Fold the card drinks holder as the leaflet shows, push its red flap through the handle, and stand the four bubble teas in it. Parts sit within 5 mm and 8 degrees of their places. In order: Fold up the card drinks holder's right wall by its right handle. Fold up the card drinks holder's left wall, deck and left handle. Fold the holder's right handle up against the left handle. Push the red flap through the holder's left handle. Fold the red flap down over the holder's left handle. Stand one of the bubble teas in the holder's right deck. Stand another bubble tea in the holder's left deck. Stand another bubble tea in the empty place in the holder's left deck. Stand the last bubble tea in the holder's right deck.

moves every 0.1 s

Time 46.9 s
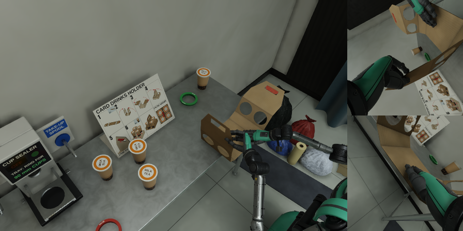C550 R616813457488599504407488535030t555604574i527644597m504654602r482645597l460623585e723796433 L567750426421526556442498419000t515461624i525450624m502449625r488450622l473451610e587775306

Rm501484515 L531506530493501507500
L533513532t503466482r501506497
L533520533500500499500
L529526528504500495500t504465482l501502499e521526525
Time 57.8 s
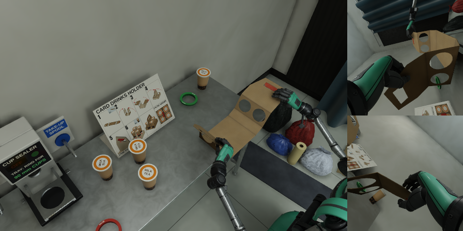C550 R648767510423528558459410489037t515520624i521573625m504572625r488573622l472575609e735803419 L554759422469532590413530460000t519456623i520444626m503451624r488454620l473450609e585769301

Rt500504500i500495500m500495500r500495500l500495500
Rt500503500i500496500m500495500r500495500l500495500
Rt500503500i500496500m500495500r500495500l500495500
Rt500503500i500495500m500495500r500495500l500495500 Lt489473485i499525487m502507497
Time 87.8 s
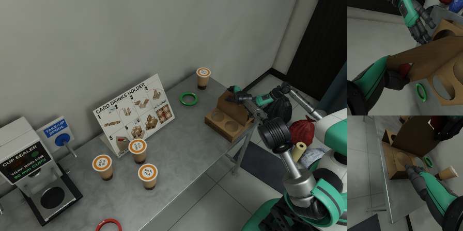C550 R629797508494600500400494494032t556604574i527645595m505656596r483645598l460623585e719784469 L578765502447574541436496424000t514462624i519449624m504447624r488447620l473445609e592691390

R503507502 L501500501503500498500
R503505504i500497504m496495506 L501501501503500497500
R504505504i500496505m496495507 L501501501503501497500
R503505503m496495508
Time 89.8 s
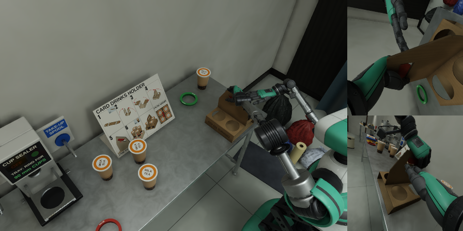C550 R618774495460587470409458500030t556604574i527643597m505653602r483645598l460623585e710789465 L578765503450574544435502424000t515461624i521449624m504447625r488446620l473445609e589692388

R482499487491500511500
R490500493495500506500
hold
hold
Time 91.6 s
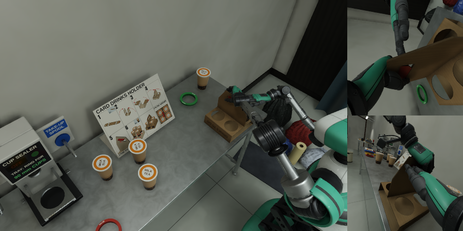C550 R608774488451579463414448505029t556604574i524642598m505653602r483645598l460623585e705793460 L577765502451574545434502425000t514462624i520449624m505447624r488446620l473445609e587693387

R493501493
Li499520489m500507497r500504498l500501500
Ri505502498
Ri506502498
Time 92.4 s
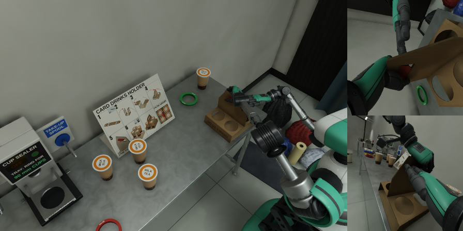C550 R609774489451578462414448505030t556604574i528644596m505653602r483645598l460623585e706793460 L578765502452575546434503425002t514464624i520448624m504446625r488445620l473445609e586694387

R520499501i506502497 Lt500501500i501498500m500498500r500498500l500497500
R523499495i502500500 Lt500501500i500498500m500497500r500497500l500497500
R522499492i497499502 Lt501505500i500494500m500494500r500494500l500493500
R514500493i495498502 Li500493501r500495501
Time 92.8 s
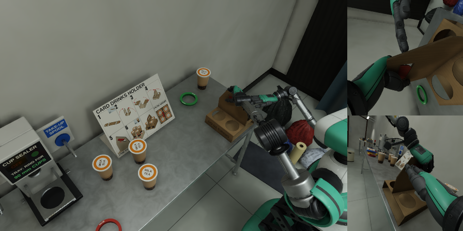C550 R618774486452579463414449504030t556604574i530645596m505653602r483645598l460623585e712794458 L578765503450574545435502424009t514467624i521444624m504442624r488441620l473439609e589693388

Lt502504500m500496501
R501500500
Li500498500r500499501
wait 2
Lt500506500i500494500m500494500r500494500l500494500
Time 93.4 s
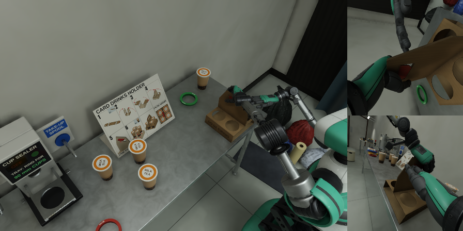C550 R619774486452579463414450504030t556604574i527643597m505653602r483645598l460623585e714794458 L578765503450574545435502424015t515469624i521439625m504439625r488438622l473436609e589692388

Lt500513499i500489500m500488500r500490500l500489500
Lt500517500i500484501m500485500r500489500l500487500
Lt500512500i500487500m500487500r500488500l500489500
Lr500491500l500493500
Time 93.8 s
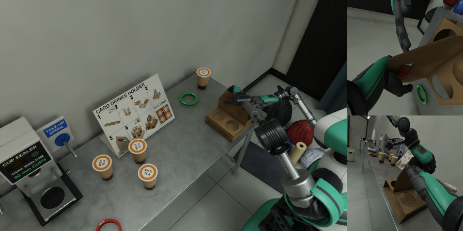C550 R619774486452579463414450504030t556604574i527643597m505653602r483645598l460623585e714794458 L578765503450574545435502424045t515485624i521424626m504424626r488426622l473423609e589692388

Lt500501500l500495500
hold
hold
L500497500
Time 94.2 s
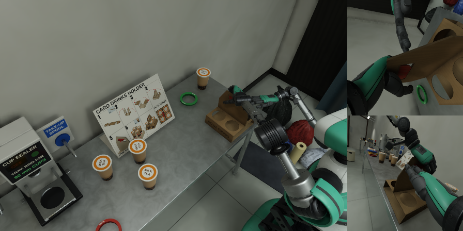C550 R619774486452579463414450504030t556604574i527643597m505653602r483645598l460623585e714794458 L578765503450574544435502424050t515486624i521421625m504421625r488420622l473418609e589692388

L500492500
L500479498501500499500e494495490
L501460494502502497500e487492481
L501455491504504491500e470502473
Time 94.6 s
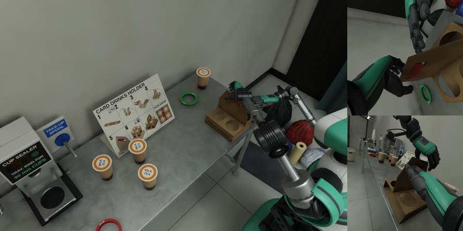C550 R619774486452579463414450504030t556604574i527643597m505653602r483645598l460623585e714794458 L578753502453575547434505425050t515486624i521421625m504421625r488420622l473418609e587690384

L500465490507508483500e452524469
L496479488510510479500e444543469
L494486487511511477500
L496489485511511477500
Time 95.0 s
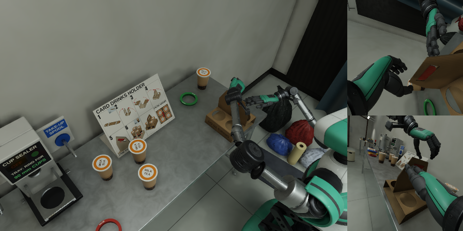C550 R619774486452579463414450504030t556604574i527643597m505653602r483645598l460623585e714794458 L579744497483577562430535437050t515486624i521421625m504421625r488420622l473418609e567704372

L497493483511511477500
L498497481511511477500
L498501480511512476500
R500500502502498501500 L498505480511512476500
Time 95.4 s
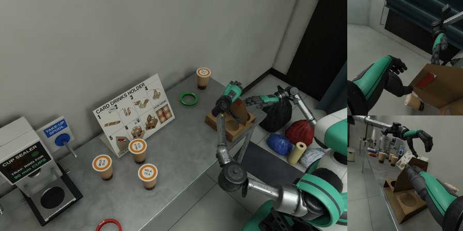C550 R619774486452580463414449503030t556604574i527643597m505653602r483645598l460623585e714794458 L579743490518567572438565455050t515486624i521421625m504421625r488420622l473418609e557727364

R499501506506495502500 L499508481512511477500
R498501509508492502500 L501511483512511477500
R498501510509491503500 L502514485511511477500
R499501510509491503500 L503516487511511476500
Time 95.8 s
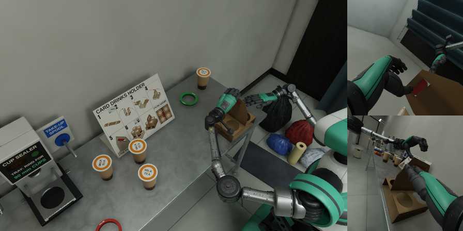C550 R618775490453582467416447488030t556604574i527643597m505653602r483645598l460623585e711792461 L580746483547544576458587475050t515486624i521421625m504421625r488420622l473418609e557748361

R499501510509492503500 L505519488511511476500
R499501510509492502500 L506521490511511477500
R498501510510491502500 L507524492511511477500
R498501510510491502500 L509528494511511478500
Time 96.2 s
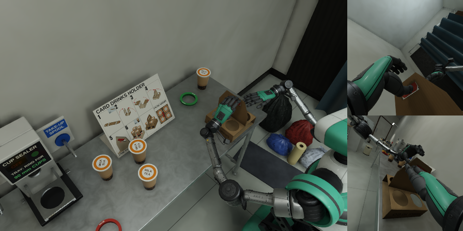C550 R617776494454584473421447470030t556604574i527643597m505653602r483645598l460623585e708789465 L583754478568513572487599495050t515486624i521421625m504421625r488420622l473418609e563765364

R499501510509492503500 L512534496510509481500
R499501508507494502500 L512529498507507486500
L508515499
R500500500501499500500 L503503500
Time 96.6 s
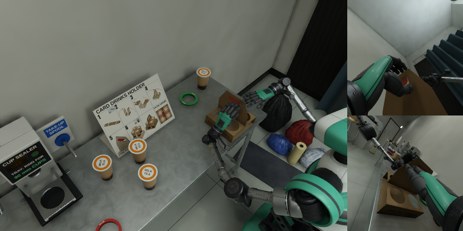C550 R617776497453585476425448460030t556604574i527643597m505653602r483645598l460623585e706787468 L587762477574496567503600503050t515486624i521421625m504421625r488420622l473418609e572774371

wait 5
L501500500
hold
hold
hold
L500499500
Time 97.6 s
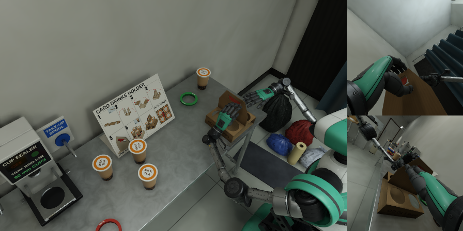C550 R617776497453585476425448460030t556604574i527643597m505653602r483645598l460623585e706787467 L587762477575496567503600503050t515486624i521421625m504421625r488420622l473418609e572774371

B505500500
B514500500
B522500500
B526500500
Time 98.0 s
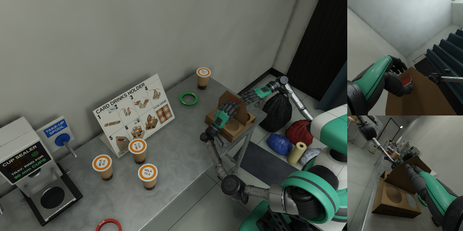C550 R613776501453585477425448460030t556604574i527643597m505653602r483645598l460623585e703787471 L583762482575496567503600503050t515486624i521421625m504421625r488420622l473418609e569774375

B526500500
B521500500
B512500500
hold
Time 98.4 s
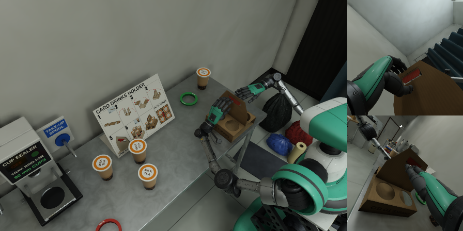C550 R607777508453585476425448460030t556604574i527643597m505653602r483645598l460623585e697787478 L578763488575496566503600503050t515486624i521421625m504421625r488420622l473418609e563774382

hold
hold
hold
hold
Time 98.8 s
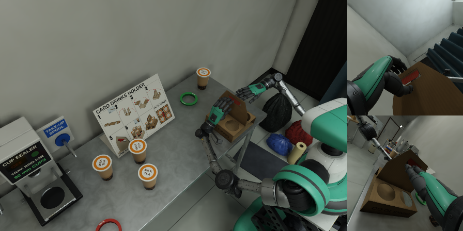C550 R608776507453585476425448460030t556604574i527643597m505653602r483645598l460623585e697787477 L578762487575496566503600503050t515486624i521421625m504421625r488420622l473418609e563774381

hold
hold
hold
R494499496 L505498504
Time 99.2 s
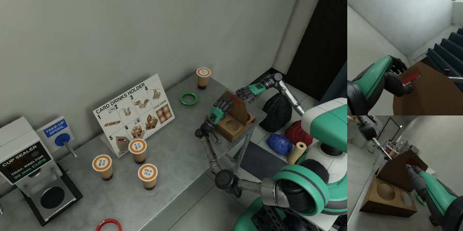C550 R608776507453585476425448460030t556604574i527643597m505653602r483645598l460623585e697787477 L578762487575496567503600503050t515486624i521421625m504421625r488420622l473418609e563774381

R488499493 L508498508499500500500
R488499492 L509498509
R492499493500500501500 L507499507
R493500493 L507499505
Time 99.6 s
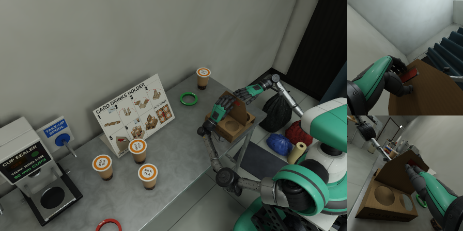C550 R603776504453585476425447460030t556604574i527643597m504653602r483645598l460623585e695787477 L581762491574496567503600502050t515486624i521421625m504421625r488420622l473418609e564774384

R494500494 L506499505
R494501494m501500500 L507500504
hold
Rm502503497 Lm500499501
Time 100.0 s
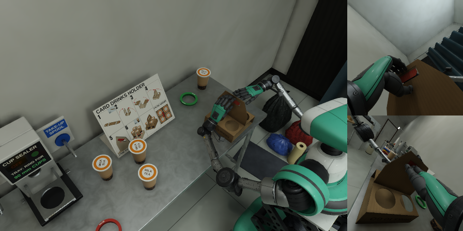C550 R603775504450583476426445462028t556604574i527643597m503651605r483645598l460623585e695788476 L581761491574496567503600503050t515486624i521421625m504421624r488420622l473418609e564774384

Rm503503497
Rm503504496 L508500504i501499501m500499502
R495501494 L510500505
R493502492m504504496 L512499507
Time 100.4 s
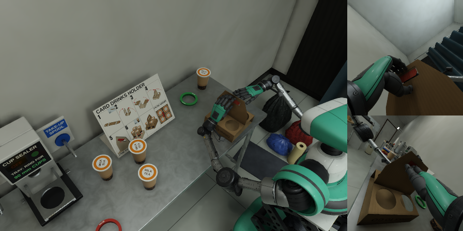C550 R602775503450583476426444463028t556604574i527643597m502650605r483645598l460623585e695788476 L581761491574496568503600503050t514486624i521421626m503421624r488420622l473418609e565774384

R492502491m505505495 Lt501500501
R493502492502497496500m506506494
Rm507504495 L512500505m501499503
Rm508505494 Lm501499503
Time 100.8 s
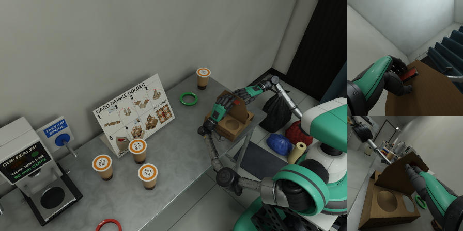C550 R602776503449582475426443464028t556604574i527643597m500651605r483645598l460623585e694789475 L582761492573496568503600502049t514485625i522420626m504421625r488420622l473418609e565774384

Rm508505493 Lt503501500i499500499
R494501492i500501500m509506492 L511500505m501499502
R492501490m510506492 L513500506m501499502
R492501489m510506491 L513500507t503502501
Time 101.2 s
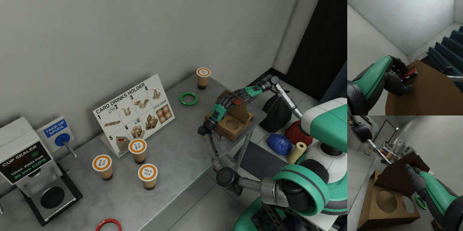C550 R601776502449582475426443464029t556604574i526643598m501651605r483645598l460623585e694789475 L582761492574496568503600503049t514484624i521420625m504420626r488420622l473418609e565774384

R493501491i500501499m511506491
Ri501502498m511506491 Lt503503501
Rm510507490
Ri501501498m506506490 Lt502504500
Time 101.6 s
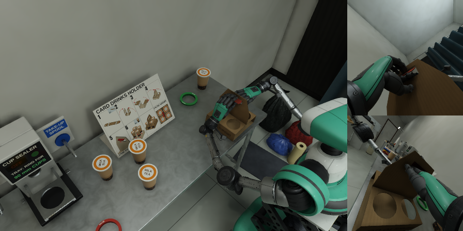C550 R600776501452584475425446462030t556604574i527644597m510653603r483645597l460623585e693788475 L584761493574497567503600502050t517485625i521420625m505420627r488420622l473418609e566774386

Rm504506490 Lm500500499
Ri500501498m502506490 Lm500500499
Ri500500499m501506489 Lt499502500
Ri500501498m500506489 Lt498501499m499500499
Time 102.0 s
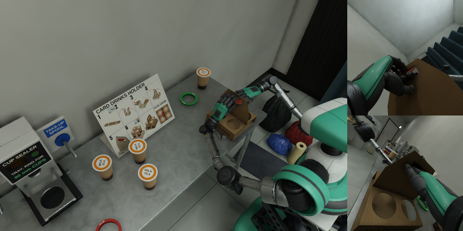C550 R600776501453585475425447461029t556604574i527644597m511650605r483645597l460623585e693788476 L584761493574497567502600502051t517487625i521420625m505420626r488420622l473418609e566774386

Ri500500499m498507488
Ri501500498m500511485 Lt498501499
Ri501499499m499512484 Lt498501500
R500500499i501500499m498513483r500499501 L502499500500500500500
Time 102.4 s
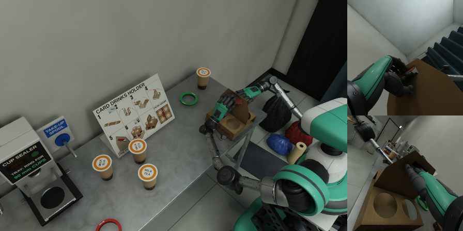C550 R600776501453585475425447461028t556604574i526645595m510648605r482646596l460623585e693788476 L584761493574497567502600502051t516486624i521420625m504420625r488420622l473418609e566774386

R501500500i501499500m498514483 L499499500498500502500t498501501m500501500
R501500501i502499499m497515481r500498502 L496499499497499504500
R501500501i502499499m496514482r500497503 L493498496496499505500
Ri502499499m496512484 L490498492495500506500t500499500
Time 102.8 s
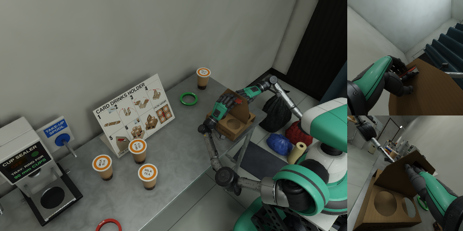C550 R600776501453585476425447460031t556604574i526647592m508653601r482646595l460623585e693788476 L582761492574504567497600497052t514487625i521420625m504421625r488420622l473418609e563772384

Ri502499499m495511484 L489497490493500507500
Ri503500498m494510485 L491497491493500507500t501499500
Ri503500498m494510486 L495498495
Ri504500497m493511485
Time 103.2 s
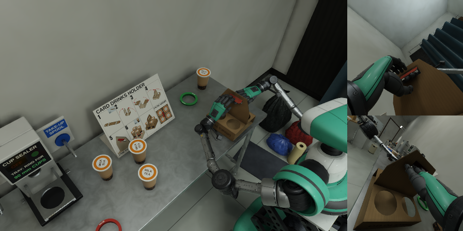C550 R600776501453585476425447460033t556604574i526648591m506654599r482647594l460623585e693787476 L579761489573515566489599490051t515486624i521420625m504421625r488420622l473418609e558769379

Rm494508490
Rm496506493
Ri501499500r500496506 Lt500502500i500498500m500498500r500497500l500498500
Ri498498504m499503496 Lt500517500i500488500m500484501r500484500l502495500
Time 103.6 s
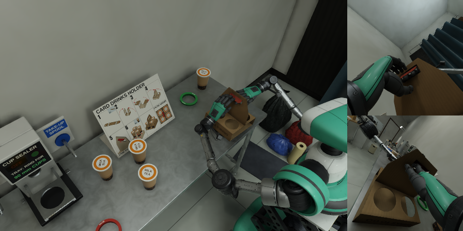C550 R600776501453585476425447460034t556604574i530647590m501658596r482649592l460623585e693788476 L579761489573515566489599490053t515487625i521419625m504420625r488419622l473417609e558769379

Ri498497505m500503495r500494507 Lt501518500i500485499m500483501r500483500l500486496
Ri498498505m501502498r501491511 Lt501517500i501485499m500483500r500483499l499486496
Ri499498503m501501498r501491511 Lt500514498i501489499m500483498r499485498l498486495
Ri499498503m502502497r501491510 Lm500483497r499488498l498490496
